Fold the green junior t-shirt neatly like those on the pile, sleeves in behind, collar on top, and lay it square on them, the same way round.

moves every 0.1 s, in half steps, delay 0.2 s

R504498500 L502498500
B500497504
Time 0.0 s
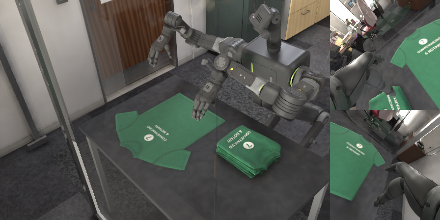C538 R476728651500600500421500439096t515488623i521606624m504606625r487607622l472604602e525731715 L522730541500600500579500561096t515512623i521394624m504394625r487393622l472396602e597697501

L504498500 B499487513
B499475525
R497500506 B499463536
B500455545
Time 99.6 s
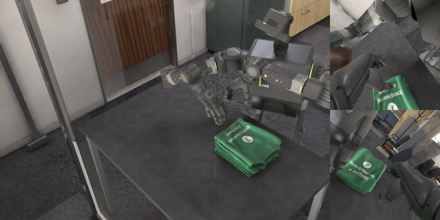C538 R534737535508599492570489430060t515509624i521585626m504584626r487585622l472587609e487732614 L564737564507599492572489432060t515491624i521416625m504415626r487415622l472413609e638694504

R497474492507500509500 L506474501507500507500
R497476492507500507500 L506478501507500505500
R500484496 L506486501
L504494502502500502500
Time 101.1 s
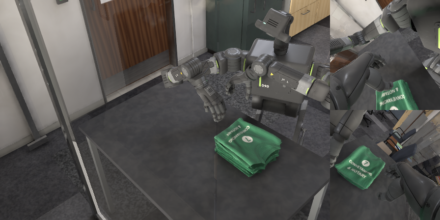C538 R531730533500600500571500429060t515509624i521585626m504584626r487585622l472587609e488726605 L564730565500600500573500431060t515491624i521416625m504415626r487415622l472413609e642696502

hold
hold
hold
hold
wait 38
done
